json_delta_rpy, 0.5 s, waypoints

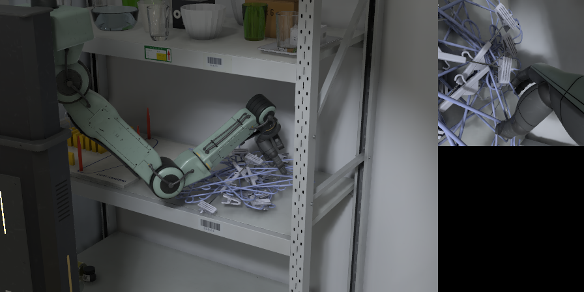R 642 -365 86, 23 -40 -89, 79 61 -7, 79, tips 19 5 149, 30 103 150, 8 104 150, -13 50 68. Base. Camera -1274 -1101 901, 84 41 -35, 44 -90 -1

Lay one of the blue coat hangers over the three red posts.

{"arm": {"position": {"x": -1.7, "y": -0.4, "z": 3.8}, "rotation": {"roll": -1.5, "pitch": -0.1, "yaw": -2.5}, "grip": 0.56, "thumb": {"thumb_x": 1.7, "thumb_y": 22.9, "thumb_z": -0.8}, "index": {"index_x": -1.0, "index_y": -9.8, "index_z": 0.0}, "middle": {"middle_x": -0.2, "middle_y": -12.5, "middle_z": -1.8}, "ring": {"ring_x": 0.0, "ring_y": 0.0, "ring_z": -0.2}}, "base": {"forward": 0.1, "left": 0.0, "turn_left": 0.0}}
